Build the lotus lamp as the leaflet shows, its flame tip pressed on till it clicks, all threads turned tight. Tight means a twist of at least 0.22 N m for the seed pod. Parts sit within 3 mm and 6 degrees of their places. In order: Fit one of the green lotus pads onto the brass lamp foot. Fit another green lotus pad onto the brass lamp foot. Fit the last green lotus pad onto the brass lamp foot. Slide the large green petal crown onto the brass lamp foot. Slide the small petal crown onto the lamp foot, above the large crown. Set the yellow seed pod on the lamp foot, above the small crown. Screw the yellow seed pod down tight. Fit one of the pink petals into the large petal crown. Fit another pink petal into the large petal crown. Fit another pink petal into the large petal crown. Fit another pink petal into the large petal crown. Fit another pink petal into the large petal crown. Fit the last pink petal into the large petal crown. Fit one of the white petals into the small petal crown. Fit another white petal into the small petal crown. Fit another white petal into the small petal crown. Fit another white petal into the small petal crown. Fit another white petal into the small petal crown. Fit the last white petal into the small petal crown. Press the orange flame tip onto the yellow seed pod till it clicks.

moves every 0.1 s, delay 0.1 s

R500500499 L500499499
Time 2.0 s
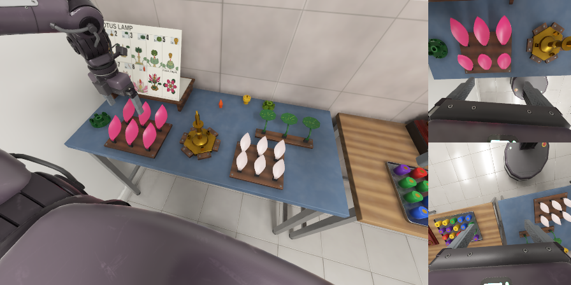C554 R617576287500600500407500537110e608498212 L423603359500600500593500463110e395513292 E522554

B502502501
B508509503
B517518506
B525527510
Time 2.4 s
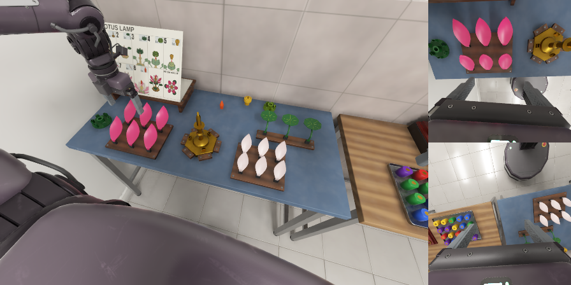C554 R617576288500600501407500537110e607499213 L423602360500600500593500463110e395513293 E522554

R496499504 B531534513
B536540514
B540544516
B542546517
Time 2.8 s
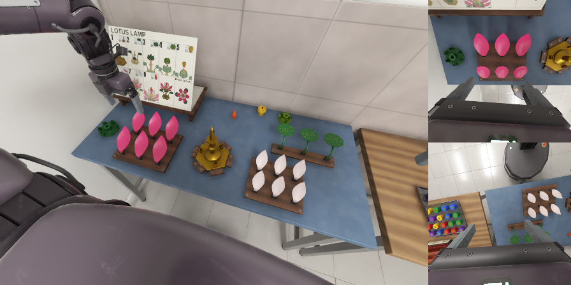C554 R617576288500600500407500537110e609498209 L423603360500600500593500463110e397513291 E522554

B542547517
B541546516
B538542515
B535538514
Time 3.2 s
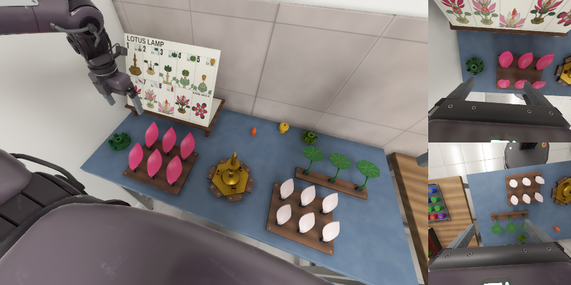C554 R617576287500600500407500537110e609498208 L423603359500600500593500463110e397513290 E522554

B529532512
B522524509
B515516506
hold
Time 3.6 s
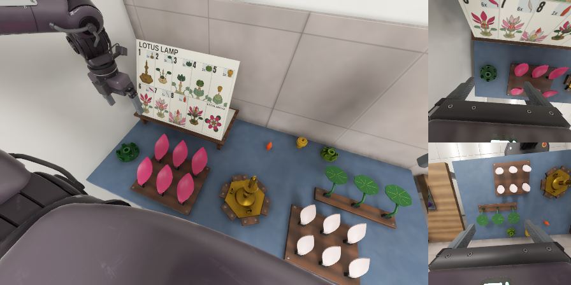C555 R618576286500600500407500537110e609498208 L424603358500600499593499463110e396513290 E522554

hold
hold
hold
hold
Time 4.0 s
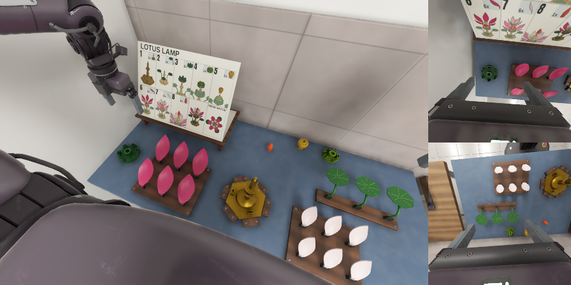C554 R617576287500600500407500537110e607499212 L423602359500600500593500463110e395513293 E522554

hold
hold
hold
hold
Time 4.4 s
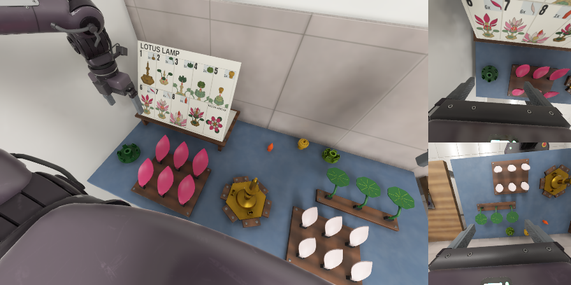C554 R617576287500600500407500537110e608498212 L423603359500600500593500463110e396513292 E522554

hold
E499500
E486500
E461500
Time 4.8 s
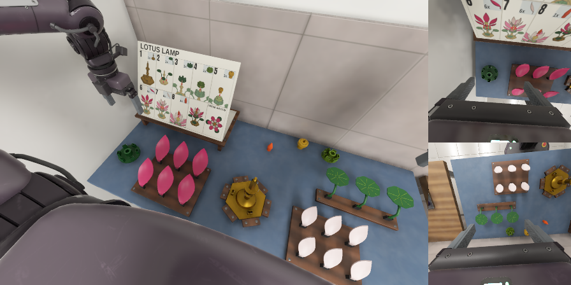C554 R617576288500600500407500536110e608498213 L423603359500600500593500464110e395513292 E522554

E434500
E421500
E430500
E456500
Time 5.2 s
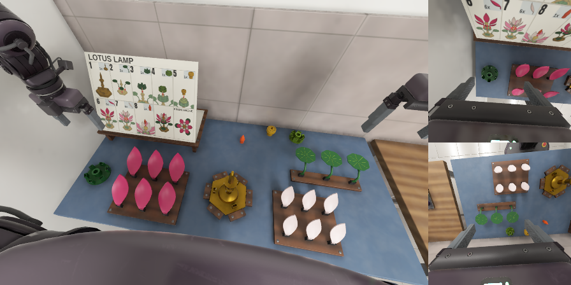C554 R595576320500600500400500507110e609498246 L388603330500600500600500493110e382513258 E504554

hold
hold
hold
hold
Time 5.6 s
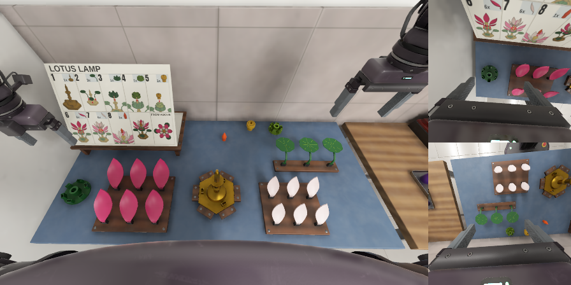C554 R588576327500600500400500499110e607498254 L381603321500600500600500501110e380513249 E500554

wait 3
R502499499
R504499498501501500500
R507499497
R510499496501502501500
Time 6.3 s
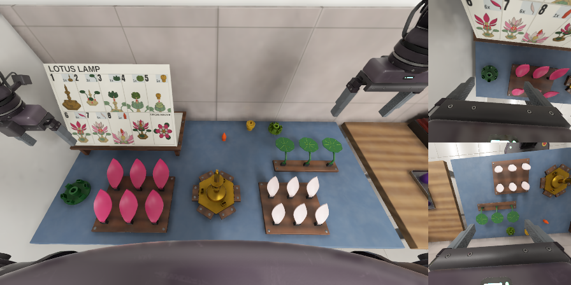C554 R589576327500600501400500500110e608499253 L381603321500600500600500501110e380513249 E500554

R513499495502503502500e504502492
R516499494502503502500e505502489
R518500493503504501500e507504488
R519501492503505502500e508506487
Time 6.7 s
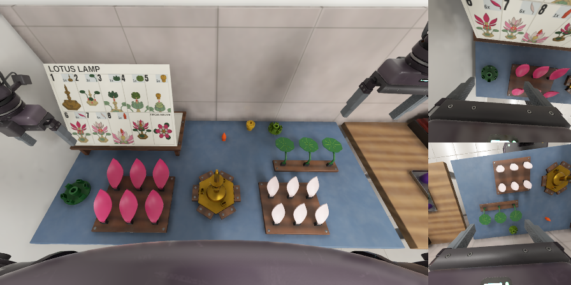C554 R596576325498600504400498505110e611501247 L381603321500600500600500501110e380513249 E500554

R520502491503504503500e509508486
R521504490503504503500e510510484
R520506489503505504500e510511484
R519508488503505505500e511514483
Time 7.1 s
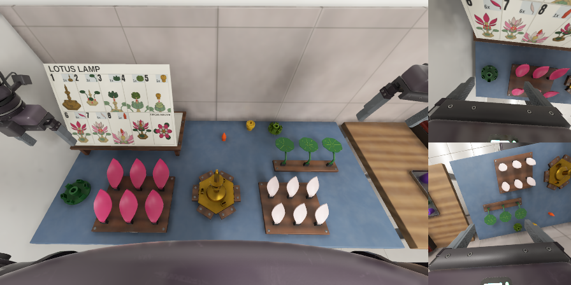C554 R604577321494599508401493511110e615504241 L381603322500600500600500501110e380513249 E500554

R517511488503504505500e512517484
R514514489503503505500e512519485
R511517489503502506500e512521486
R507520490503502507500e512524487
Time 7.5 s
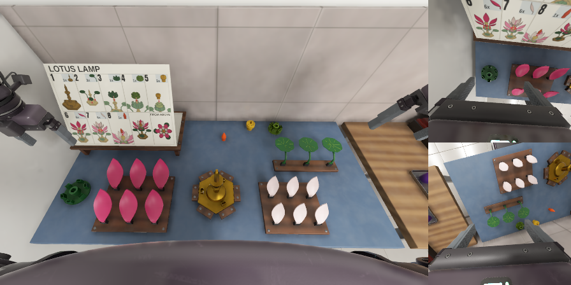C554 R611584316484598514403482516110e621514231 L381603322500600500600500501110e380513249 E500554

R502522492503501507500e512526490
R496524494503499508500e512529493
R491525497502498508500e512531497
R486525500502497508500e510529501
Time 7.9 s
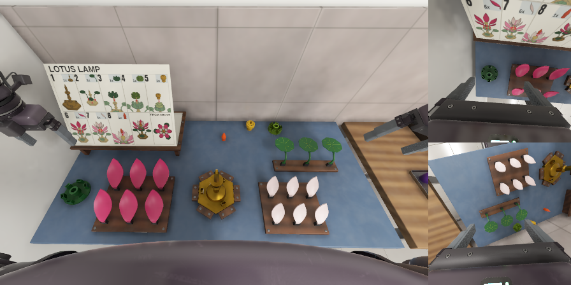C554 R611593314474595518406471515110e625523227 L381603322500600500600500501110e380513249 E500554

R481525502502495508500e509530505
R475524505503493509500e509533507
R470523507502492509500e508533513
R467520509502491508500e506530518
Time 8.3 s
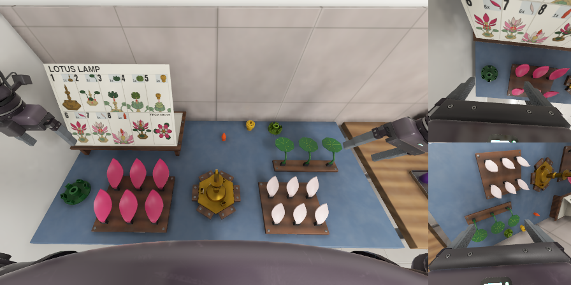C554 R600606317458589517410457504110e630540230 L381603322500600500600500501110e380513249 E500554

R464518510502489507500e504527523
R461515511502488505500e502522527
R461513510502487504500
R462510509502487502500
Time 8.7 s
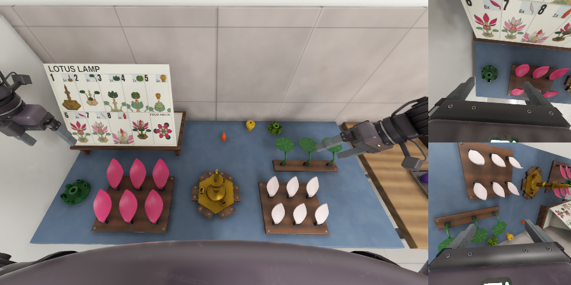C554 R583613322448585511415449487110e631550240 L381603322500600500600500501110e380513249 E500554

R464508508502486501500e497514531
R466506507502485499500e496506533
R470504506502486497500e494495532 Le501500502
R474503505503486495500e494490531
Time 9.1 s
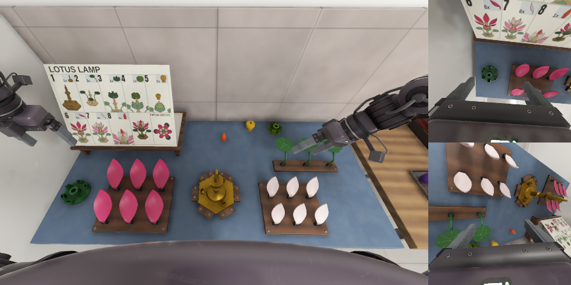C554 R568617325447585501419451468110e629553254 L381603321500600500600500501110e380513249 E500554

R479502505503486494500e492489530
R484503504502487493500e491486529
R490501504503488492500e490485525
R495499504503489491500e490482522
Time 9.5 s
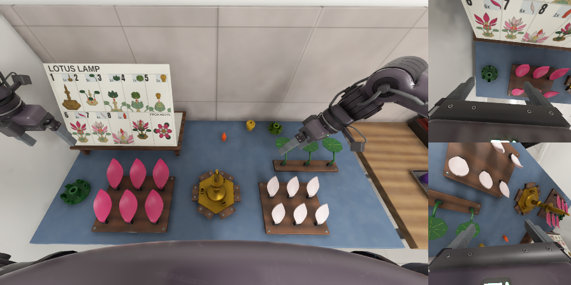C554 R561618328457590495423461449110e626547265 L381603321500600500600500501110e380513249 E500554

R499499504503490490500e489479520
R503497504503491490500e488477517
R507496504503492490500e488479515
R510496505503493490500e489479512
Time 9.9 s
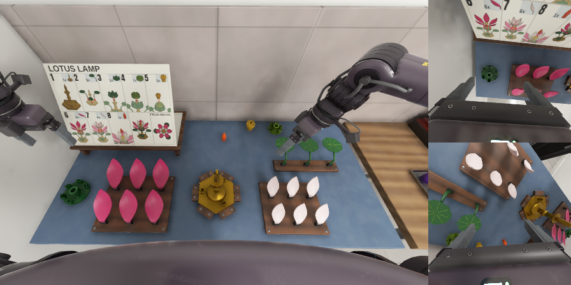C554 R561617330470595494426473438110e622539271 L381602321500600500600500501110e380513249 E500554

R512496505503494490500e488479511
R514494505503495490500e489479508
R514493504502496491500e490481506
R514493504502497492500e490482505
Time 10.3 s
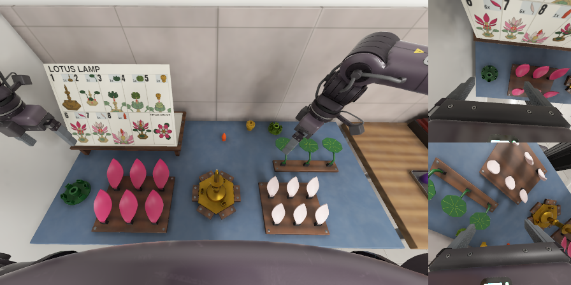C554 R566615332485599497429487431110e618531274 L381603321500600500600500501110e380513249 E500554

R514494503502498493500e491485504
R512494503502498494500e492486503
R511494502501499494500e492488503
R509495501501499495500e494491502
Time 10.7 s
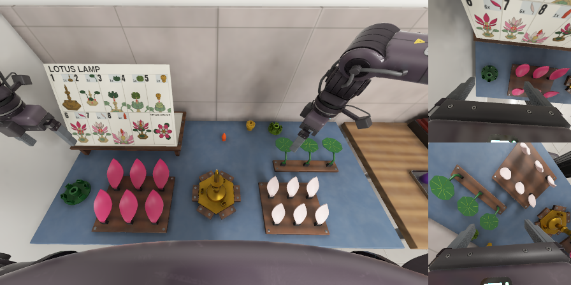C554 R572612334496600499430496428110e615524275 L381603321500600500600500501110e380513249 E500554

R506496500501499497500e496494502
R504497500e497496502
hold
hold
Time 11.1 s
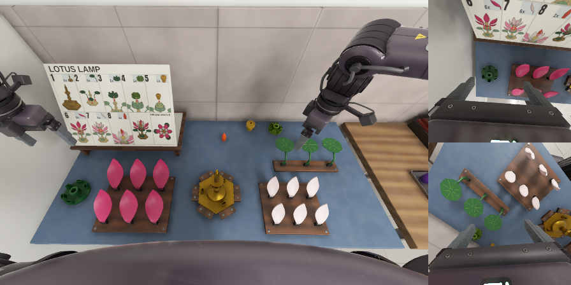C554 R574611335500600500431500428110e613521275 L381603321500600500600500501110e380513249 E500554

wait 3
R501499498
hold
hold
R499505503500503500478
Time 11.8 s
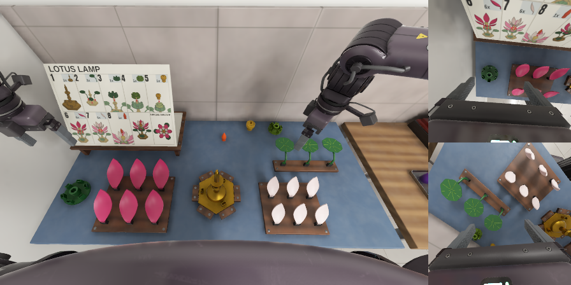C554 R574611335500600500431500428110e613521275 L381603321500600500600500501110e380513249 E500554

R497511509500506500500
R496520517500511499500
R494527523501514500500e487517526
R494531523501514500500e488522526
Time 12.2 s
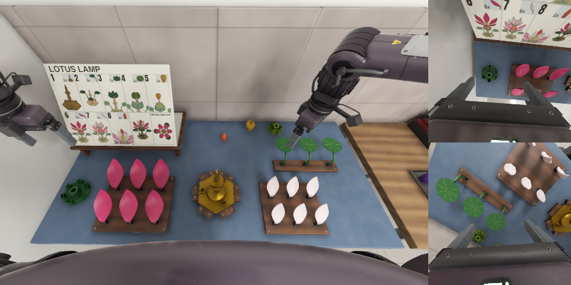C554 R572619342500600500421500439100e609524283 L381603321500600500600500501110e380513249 E500554

R496531520501512500500e489523523
R497525512501508500500e493521516
R499518505501504500500
R500508501501502500500
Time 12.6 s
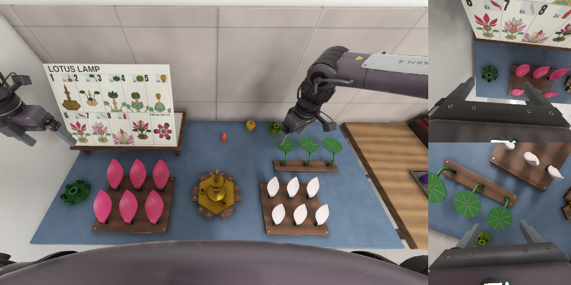C554 R571630348501600500414500450088e606532288 L381603321500600500600500501110e380513248 E500554

hold
hold
hold
hold
R500507499
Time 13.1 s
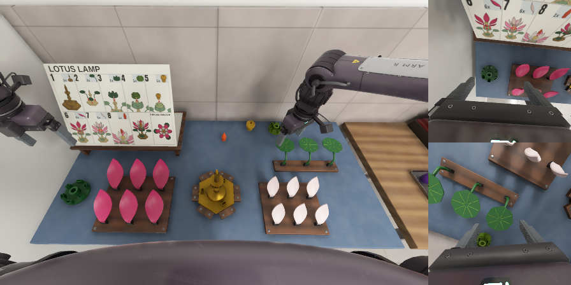C554 R571631348501600500413501451088e606533289 L381603321500600500600500501110e380513249 E500554

R500515500500500501500
R501521500
R501523500500501500500e499520506
R501519499
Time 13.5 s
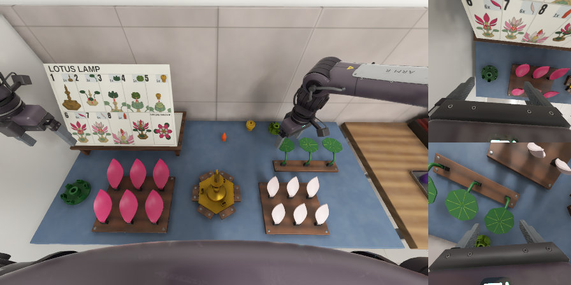C554 R570639349500600500413500451088e606539291 L381603321500600500600500501110e380513249 E500554

R501513498
R500506499
hold
hold
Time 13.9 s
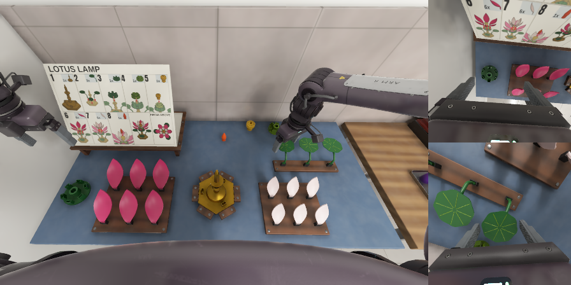C554 R570644349500600500413500451088e606541292 L381603321500600500600500501110e380513248 E500554

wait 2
R501499499500500500460
R501499499500500500460
R500499499500500500460
R500499499500500501460
R500500499500500501490
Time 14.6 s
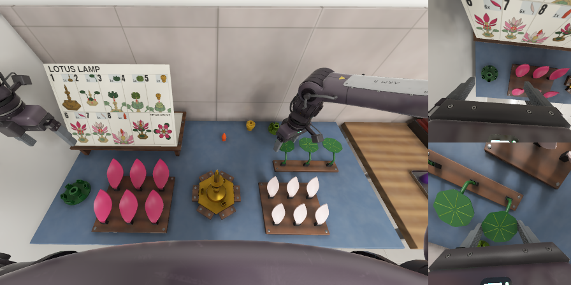C554 R570644349500600500413500451072e606541292 L381603321500600500600500501110e380513248 E500554

R500500498500500500490
R500495498500500500490
R501487499
R498475499500499500500
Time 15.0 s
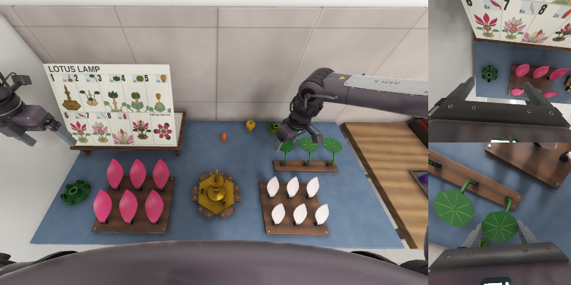C554 R570642349500600500413500451072e606540291 L381603321500600500600500501110e380513248 E500554

R494465499500496500500
R480464499500489500500e490482504
R460472500500478501500e479483513
R445480499500469501500e470485519
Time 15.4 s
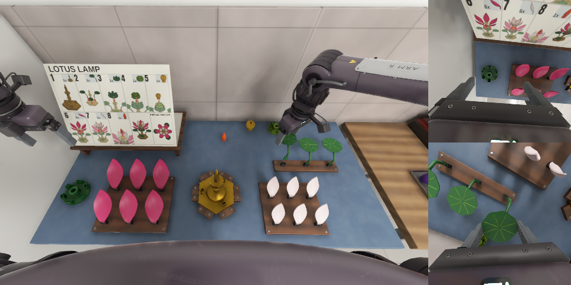C554 R566630349500600500417500444072e605535291 L381603321500600500600500501110e380513249 E500554

R440485497500466501500e467487520
R440487493501465501500e466489518
R441487488501464501500e467489515
R443487484501464501500e466489513
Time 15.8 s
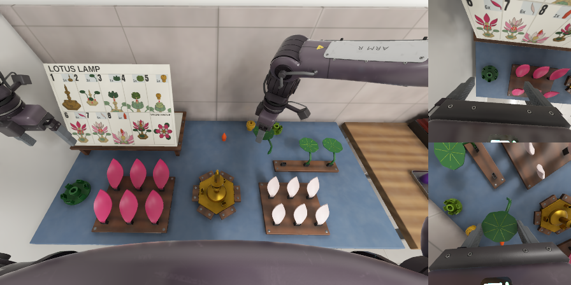C554 R537622347499600500461500408072e589527299 L381603321500600500600500501110e381513248 E500554

R444487481501464501500e465488511
R445488477501463501500e465488508
R447487473501463501500e465489506
R449487469501468501500e467490504
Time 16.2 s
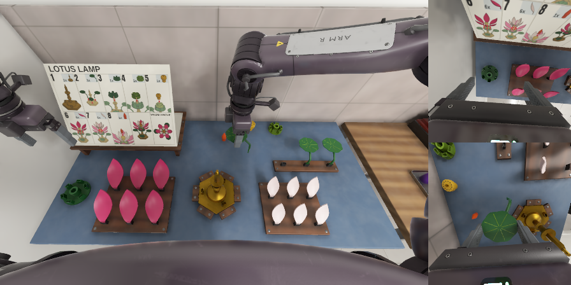C554 R512617338498600501517501401072e574521303 L381603321500600500600500501110e381513248 E500554

R452487466501474501500e467490502
R454487462500483501500e468492501
R456487459500492501500e468494500
R460497459e468501502
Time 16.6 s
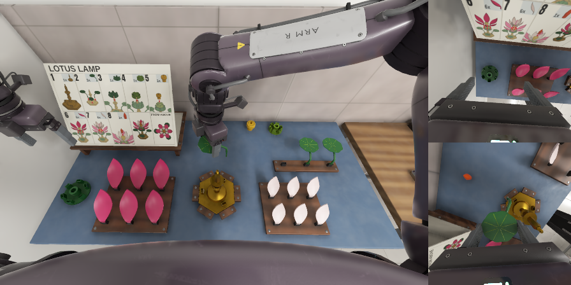C554 R493612325497600501548502412072e564518303 L382603321500600500600500501110e381513249 E500554

R466514461e467509504
R474531468
R484543478
R492542487
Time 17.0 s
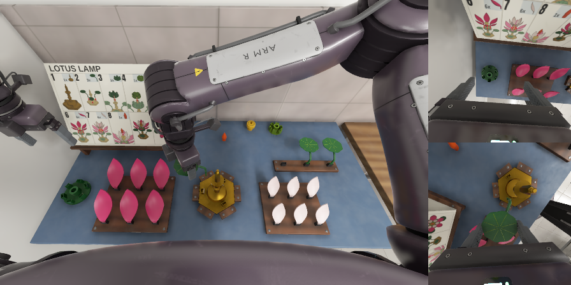C554 R477620307497600500550502413072e548524306 L382603321500600500600500501110e381513249 E500554

R497531493
R499518497
R500506498
hold
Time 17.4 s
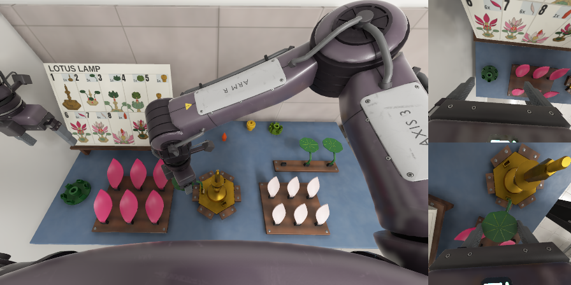C554 R475632305496600500550502413072e544530307 L382603321500600500600500501110e381513248 E500554

R501499499
hold
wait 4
R502499499
hold
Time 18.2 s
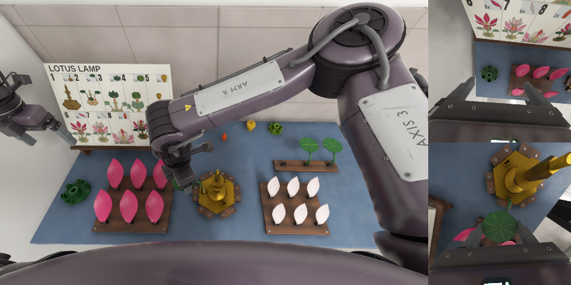C554 R475632305496600500550502413072e545530307 L382603321500600500600500501110e381513249 E500554

hold
hold
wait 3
R501505498501500499500
R501510498
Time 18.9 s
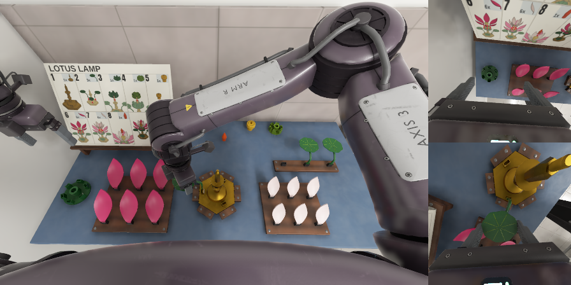C554 R475633305497600501550502413072e544530307 L382603321500600500600500501110e381513249 E500554

R501512498501500499500
R501513499
R501512499
R501509499e496503500
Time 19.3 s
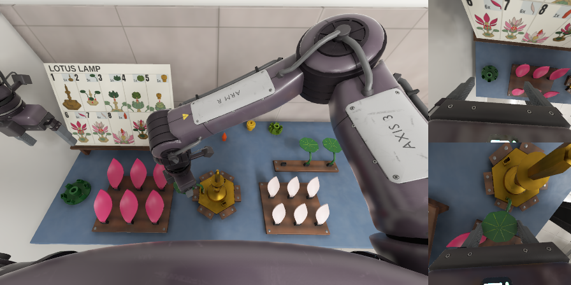C554 R475638304498600501550502413072e542533308 L382603321500600500600500501110e381513249 E500554

R502508500
R502507500
R502504499
hold
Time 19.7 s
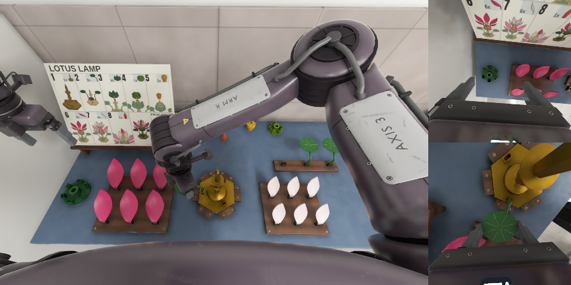C554 R475642304498600501550502413072e541535308 L382603321500600500600500501110e381513249 E500554

hold
R502500499500500500516
hold
hold
hold
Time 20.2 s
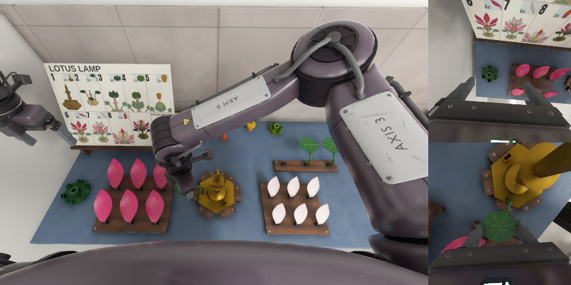C554 R475642304497600501550503413072e542535308 L382603321500600500600500501110e381513249 E500554

hold
hold
R500497499
R501489499
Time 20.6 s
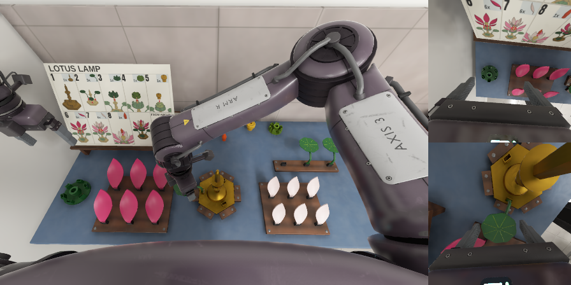C554 R475642304498600501550502413088e541535308 L382603321500600500600500501110e381513249 E500554

R505480499500502500500
R519472498500509500500
R534468497500517500500
R548474497500525500500e549487499
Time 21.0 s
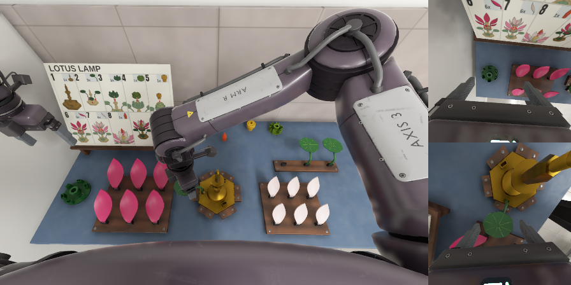C554 R479634304498600502544502410088e547531308 L382603321500600500600500501110e381513249 E500554

R557484499499531500500e555492496
R561493502499534500500
R562499504499536500500
R562501506498536500500
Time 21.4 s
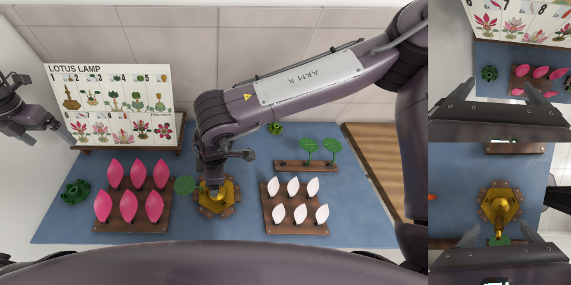C554 R505626305498600502494502400088e578528305 L382603321500600500600500501110e381513249 E500554

R562501509499536500500e559505476
R561501512499536500500e552506472
R560501515499536500500e548508469
R559502518499536499500e543508468
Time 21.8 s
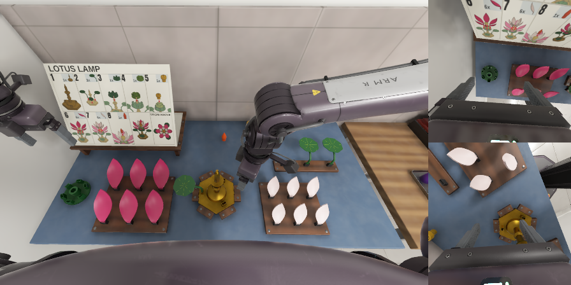C554 R532627310498600501442500419088e603532292 L381603321500600500600500501110e380513249 E500554

R558502521499536499500
R557502524499536499500
R555502527500535500500
R554502530500535500500
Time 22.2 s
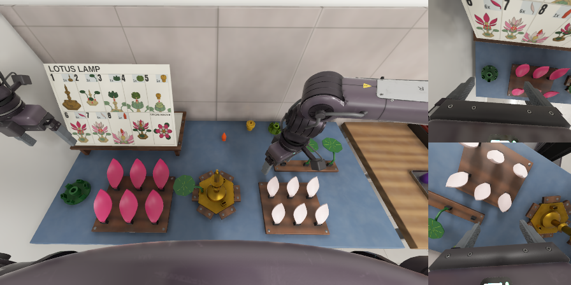C554 R557628321499600500407499462088e617537279 L381603321500600500600500501110e380513249 E500554

R553502532500535499500e506504492
R551501534500535499500e500499499
R548501537500534499500e496503507
R545507538500533499500e492506514
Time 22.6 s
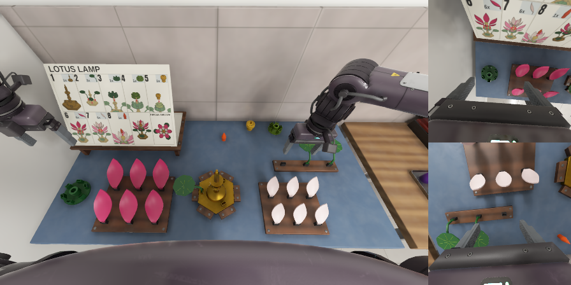C554 R580629336499600500401499516088e618538277 L381603321500600500600500501110e380513249 E500554

R539514535500529499500e488506519
R525523522500518499500e490509516
R510529509501508500500e492512513
R502526502
